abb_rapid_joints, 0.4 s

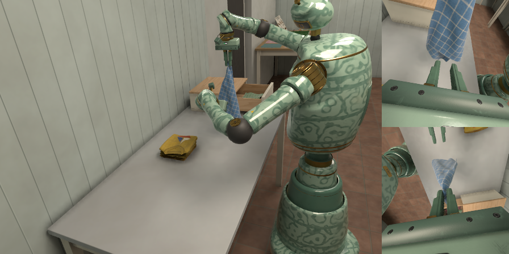R joints 117 12 -82 82 159 -138 33, 458 -35 1208, 1 -6 -100, 100 4 0, 8. L joints 59 48 -59 104 128 -67 -36, 460 84 1010, -2 -84 -54, -100 3 -2, 23. Torso joints 344. Base. Camera -22 1318 1558, 43 -79 -43, -90 -43 -9
T_ROB_R: MoveAbsJ [116.9,12.3,-82.1,82.2,159.3,-137.6,33.0], vmax, fine, tool0;
T_ROB_R: g_MoveTo 8.1;
T_ROB_L: MoveAbsJ [59.1,47.7,-58.6,104.4,128.0,-67.1,-36.2], vmax, fine, tool0;
T_ROB_L: g_MoveTo 23.5;
Set_torso [344.4];
Set_base [0.0,0.0,0.0];

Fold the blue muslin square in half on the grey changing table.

T_ROB_R: MoveAbsJ [118.0,14.2,-82.7,86.0,159.5,-135.7,25.2], vmax, fine, tool0;
T_ROB_R: g_MoveTo 5.0;
T_ROB_L: MoveAbsJ [59.7,45.5,-59.3,103.2,128.4,-68.3,-36.5], vmax, fine, tool0;
Set_base [0.1,-0.1,0.0];
